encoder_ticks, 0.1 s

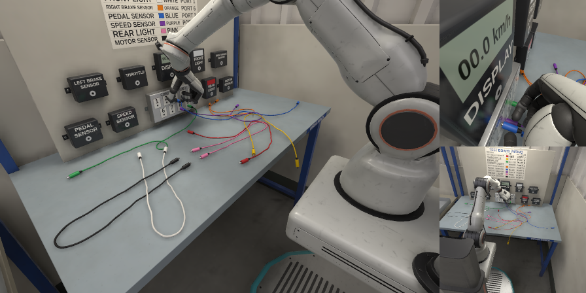R joints 0 41 76 -51 52 111, 844 -78 94, 46 20 -87, 1 -98 -22, 11, tips 24 43 155, 25 90 157, 9 62 105, -14 57 94, -30 55 84. Torso joints 488. Base. Camera 85 503 422, 57 -64 -52, -76 -65 -2
2045,2520,2915,1464,2643,3309,11,24,43,155,25,90,157,9,62,105,-14,57,94,-30,55,84,488,0,0,2048

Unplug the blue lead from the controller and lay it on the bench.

2045,2521,2914,1462,2641,3314,11,24,43,154,25,89,156,9,62,105,-14,58,93,-30,55,85,488,0,0,2048
